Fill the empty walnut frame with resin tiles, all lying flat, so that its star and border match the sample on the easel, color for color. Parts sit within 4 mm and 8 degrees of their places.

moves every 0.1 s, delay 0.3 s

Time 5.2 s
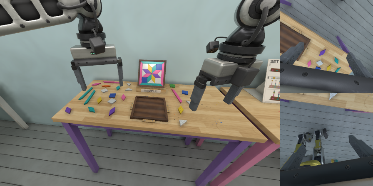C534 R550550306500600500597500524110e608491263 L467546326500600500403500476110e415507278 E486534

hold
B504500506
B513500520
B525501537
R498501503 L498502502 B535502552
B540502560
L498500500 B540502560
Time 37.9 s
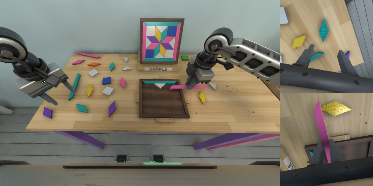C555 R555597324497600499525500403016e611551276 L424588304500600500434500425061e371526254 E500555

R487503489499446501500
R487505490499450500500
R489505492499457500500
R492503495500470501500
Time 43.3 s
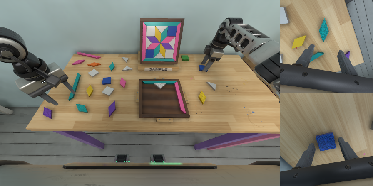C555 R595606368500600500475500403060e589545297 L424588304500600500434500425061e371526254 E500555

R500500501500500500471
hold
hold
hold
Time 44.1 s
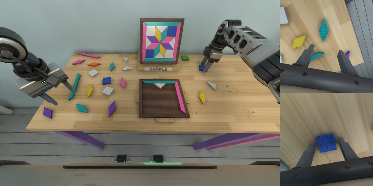C555 R595606369500600500475500403059e588545297 L424588304500600500434500425061e371526254 E500555

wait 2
R500494499
R499487499
R493481495500499500500
R485481490500498500500
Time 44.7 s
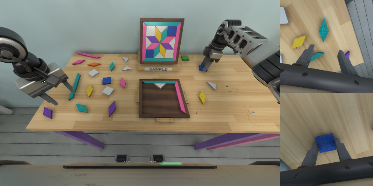C555 R595606369500600500475500403043e589545297 L424588304500600500434500425061e371526254 E500555

R472486481500496500500
R460493472500495500500
R454497468499494500500
R451500467499494501500
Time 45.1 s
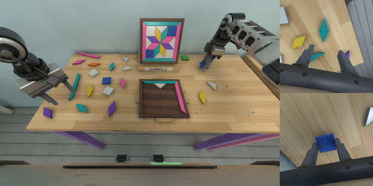C555 R590598366500600500477500403043e596545292 L424588304500600500434500425061e371526254 E500555

R450501466499494501500
R451501466499494501500e500512496
R451502466499494501500e495513499
R451505467499494500500
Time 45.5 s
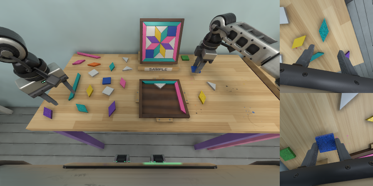C555 R570597352500600500486501401043e602549287 L424588304500600500434500425061e371526254 E500555

R454507470499495500500
R459507473499495501500
R473505482
R486503490500498500500
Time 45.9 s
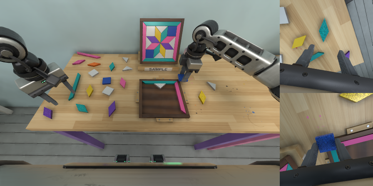C555 R552598339500600500494500400043e600553287 L424588304500600500434500425061e371526254 E500555

R494502496
hold
hold
hold
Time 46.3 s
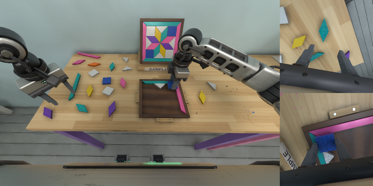C555 R539600330500600500499500400043e596557288 L424588304500600500434500425061e371526254 E500555

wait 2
R500502500
R500504500
R500505500
R500505501
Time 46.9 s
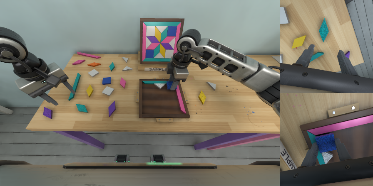C555 R538601330500600500499500400043e596557288 L424588304500600500434500425061e371526254 E500555

R500504501
R501503501
hold
R500501500500500500510
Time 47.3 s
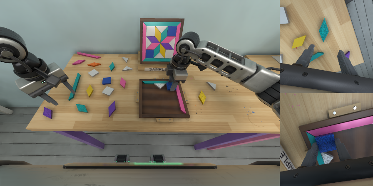C555 R539603330500600499499499400043e596557288 L424588304500600500434500425061e371526254 E500555

R500500500500500500508
hold
hold
hold
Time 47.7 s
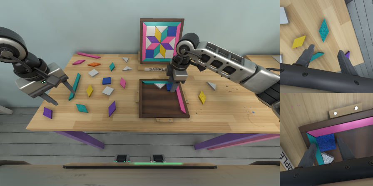C555 R539604331500600499499499400051e596558288 L424588304500600500434500425061e371526254 E500555

hold
R500494500
R501489500500501500496
R508485501500506500500
R519484501500512500500
R536488502500521500500
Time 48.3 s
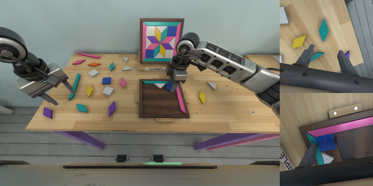C555 R539602331500600499499499400050e596557288 L424588304500600500434500425061e371526254 E500555

R550494504500530500500
R558498504500536500500
R560500504500537500500
R561503505500538500500
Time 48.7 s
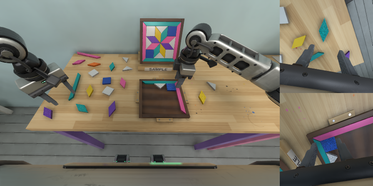C555 R550596331500600500475500403047e605554282 L424588304500600500434500425061e371526254 E500555

R561506505500537499500
R557508504500534499500
R549508504500530500500
R534506502500521500500
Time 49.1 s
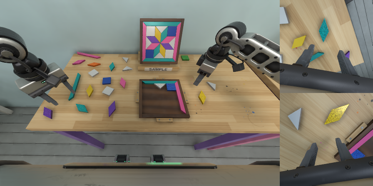C555 R573596333499600500431499427047e613551273 L424588304500600500434500425061e371526254 E500555

R518503501501511499500
R506501500500504499500
hold
R500500501
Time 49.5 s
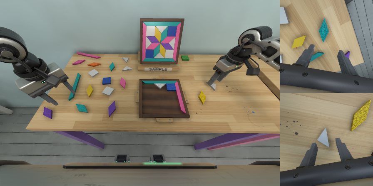C555 R595600335499600500406499466047e618549266 L424588304500600500434500425061e371526254 E500555

hold
R500501500
R500506500
R500512500
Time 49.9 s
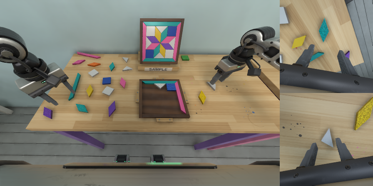C555 R596600335500600500405500467047e618549266 L424588304500600500434500425061e371526254 E500555

R500514500
R500512500
R500508500
R500505500
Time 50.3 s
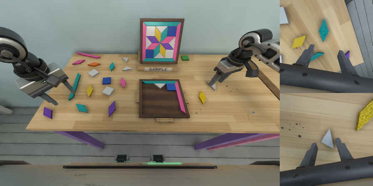C555 R596603335500600499406500467047e617550266 L424588304500600500434500425061e371526254 E500555

hold
hold
R500500500501500500471
hold
